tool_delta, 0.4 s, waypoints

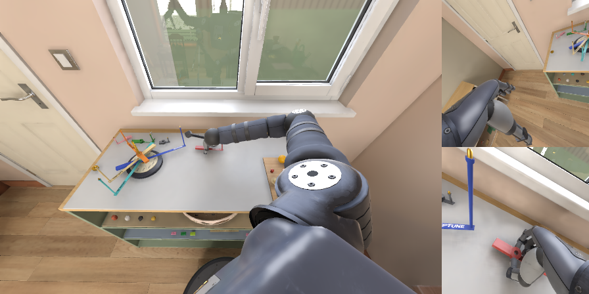R -82 582 549, -21 98 3, 5 -2 100, 11, tips 18 28 107, 18 64 108, 7 44 69, -9 40 61, -21 40 55. L -541 232 -106, 0 100 0, 71 0 -71, 96, tips 15 12 123, 21 -106 124, 4 -106 125, -13 -107 122, -28 -104 102. Base. Head -45 46. Camera 604, 0 72 70, 100 0 0

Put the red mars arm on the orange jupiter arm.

R541432462500500500489t500508496i501490495m500500496r499501497l500501498 L500500500
